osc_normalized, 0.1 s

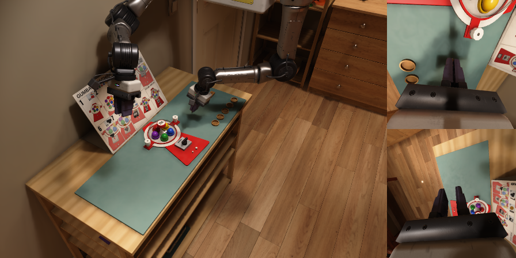R 666 -69 377, 38 11 -92, -6 -99 -14, 20. L 241 -58 91, 16 -25 -96, -8 -97 24, 2. Base. Camera 1185 494 999, -62 -37 -69, -51 86 0

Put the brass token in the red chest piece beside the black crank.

[-0.001, -0.002, -0.001, 0.000, 0.000, 0.000, 0.58, 0.164, 0.026, -0.009, 0.046, 0.012, -0.006, 1.00, 0.000, 0.000, 0.000]
